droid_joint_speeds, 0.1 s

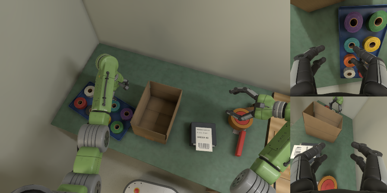R joints 31 10 65 34 116 -143 34, 577 -269 1145, 26 79 -55, 90 0 43, 66, tips 19 -41 147, 18 41 147, -18 41 147, -18 -41 146. L joints 8 20 49 32 43 -124 10, 610 266 980, 0 1 -100, -91 41 0, 71, tips 18 44 147, 18 -44 147, -18 -43 147, -18 43 146. Torso joints 817. Base. Camera 196 -38 1901, 40 15 -90, 22 -97 -6

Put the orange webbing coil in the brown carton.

[0.05, 0.03, -0.01, -0.04, 0.05, -0.04, -0.01, 0.47, 0.000, 0.000, 0.000, 0.000, 0.000, 0.000, 0.000, 0.000, 0.000, 0.000, 0.000, 0.000, -0.04, -0.06, 0.07, 0.03, 0.01, -0.04, 0.06, 0.43, 0.000, 0.000, 0.000, 0.000, 0.000, 0.000, 0.000, 0.000, 0.000, 0.000, 0.000, 0.000, 0.000, 0.003, 0.193, 0.16]
